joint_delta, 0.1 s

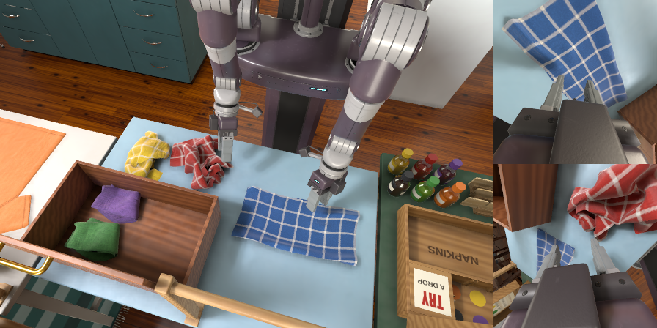R joints -7 26 45 131 0 -48 69, 322 -155 922, 44 6 -89, -79 -46 -42, 60. L joints -8 38 34 114 1 -25 57, 390 145 878, 31 -4 -95, 72 -64 26, 42. Torso joints 801. Base. Camera 810 39 1657, -53 -14 -84, -27 96 1

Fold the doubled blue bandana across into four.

R536484486516501527412500 L462512471470493576467500 B500500500
